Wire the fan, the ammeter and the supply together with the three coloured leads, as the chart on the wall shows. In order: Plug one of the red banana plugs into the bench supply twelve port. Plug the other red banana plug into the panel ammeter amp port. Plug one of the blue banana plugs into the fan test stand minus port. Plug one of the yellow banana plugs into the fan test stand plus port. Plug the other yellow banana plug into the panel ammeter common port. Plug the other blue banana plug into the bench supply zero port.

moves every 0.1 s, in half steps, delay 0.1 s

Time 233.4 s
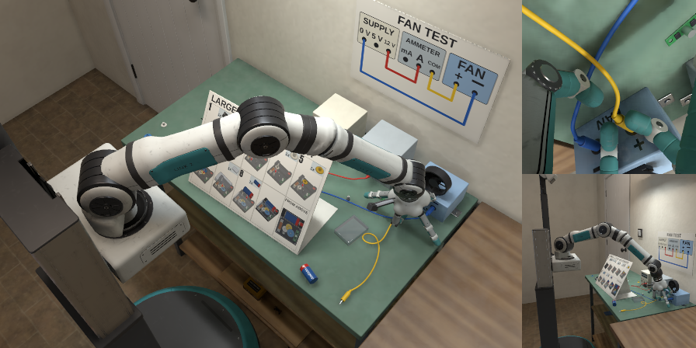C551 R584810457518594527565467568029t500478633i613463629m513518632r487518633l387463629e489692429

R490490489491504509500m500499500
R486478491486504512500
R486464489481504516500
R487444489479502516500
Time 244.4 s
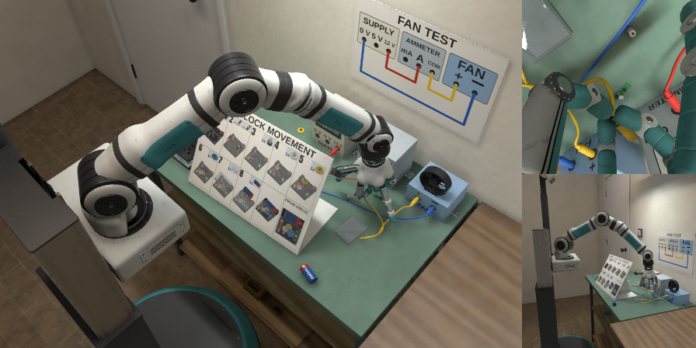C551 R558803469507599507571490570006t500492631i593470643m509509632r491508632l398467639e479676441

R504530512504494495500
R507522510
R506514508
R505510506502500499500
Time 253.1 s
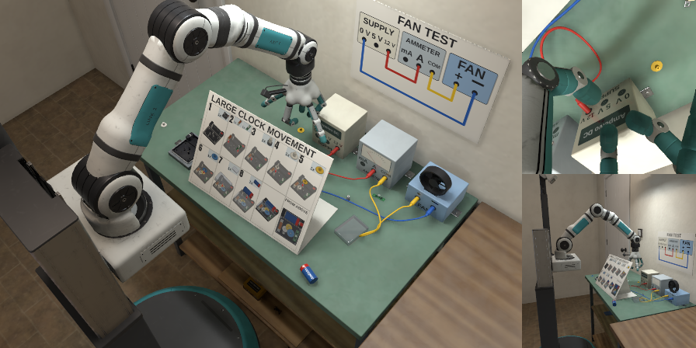C551 R508779524501600500569500573033t500475633i612463629m514520633r485520633l388463629e449658465

R422504576
R423504574
R422506572
R421508570503502501500
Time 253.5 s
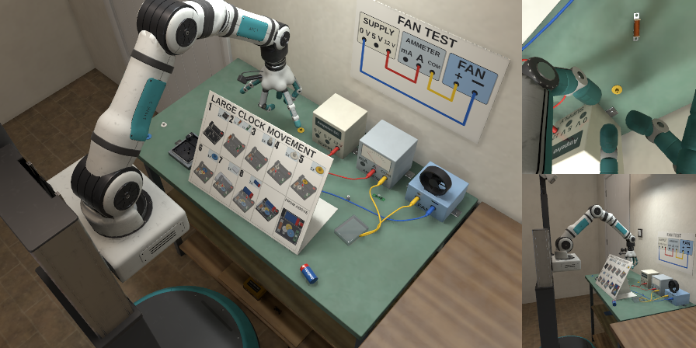C551 R491780540501600499569500572033t500475633i612463629m514520633r485520633l388463629e442660473

R418510567
R414514560
R412518557501500502500
R411522551
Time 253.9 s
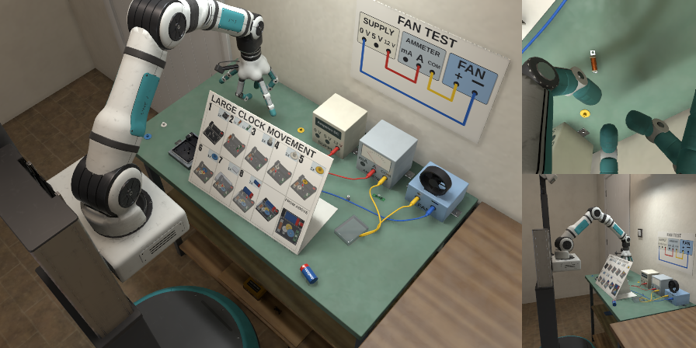C551 R473784555501600500570500571033t500475633i612463629m514520633r485520633l388463629e434663480

R409526545
R409528534
R411532519
R415536501
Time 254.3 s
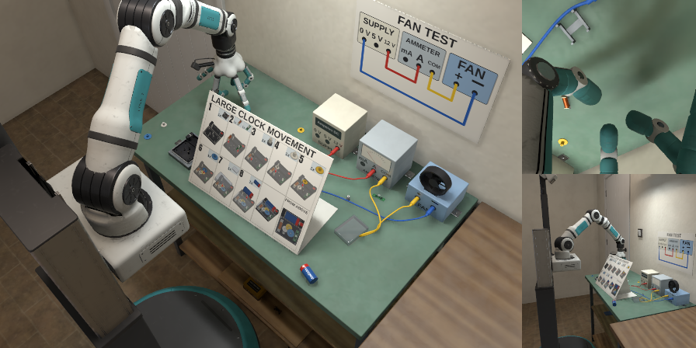C551 R454790564500600500570500571033t500475633i612463629m514520633r485520633l388463629e427666486

R419538488501502502500
R432534477
R447528476
R463518481
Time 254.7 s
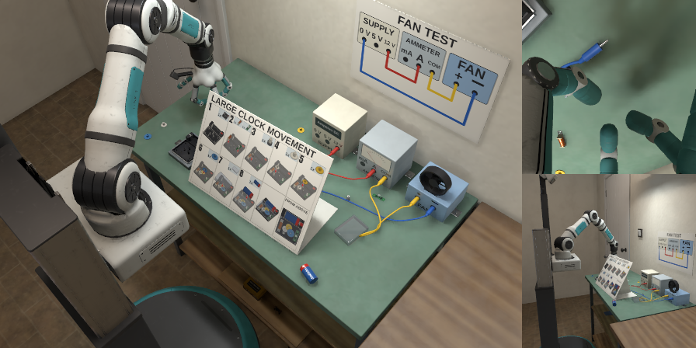C551 R438798561500600499571500571033t500475633i612463629m514520633r485520633l388463629e421666488

R477512485
R488504490
hold
hold
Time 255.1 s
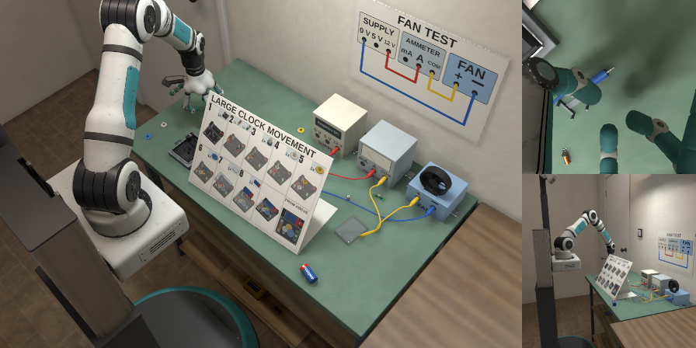C551 R433800559500600500571500571033t500475633i612463629m514520633r485520633l388463629e419665488

R501498497
hold
hold
R501498497
R503498496
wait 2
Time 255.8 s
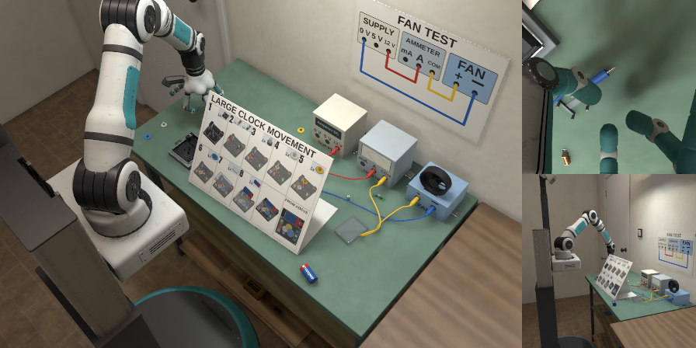C551 R434800559500600500571501571033t500475633i612463629m514520633r485520633l388463629e419666488

hold
R501510493
R502526490
R502546487502498499500
R502560487502496499500
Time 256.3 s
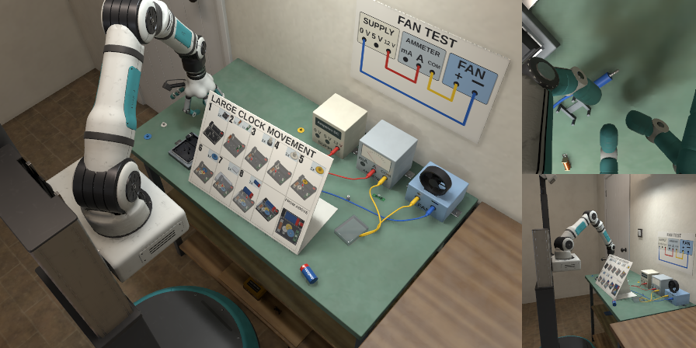C551 R434808557500600500570500572033t500475633i612463629m514520633r485520633l388463629e420668489

R500560487
R500548491
R502532495
R501520497
